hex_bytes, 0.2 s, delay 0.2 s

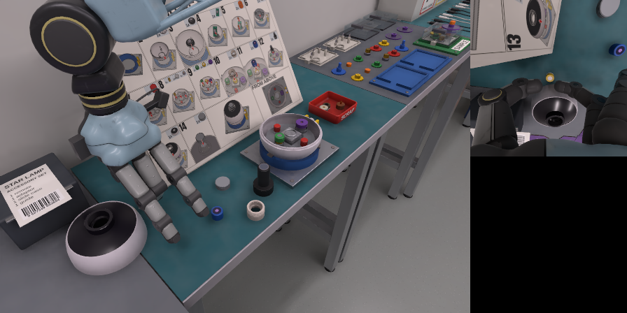R -184 403 378, 1 100 0, 77 -1 -64, 20, tips 0 -23 158, 30 125 156, 0 20 160, -30 125 157. Camera 439, -3 66 75, 100 4 0

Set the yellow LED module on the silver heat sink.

7FB810838800800800DE6800800800800800800800800800800800800
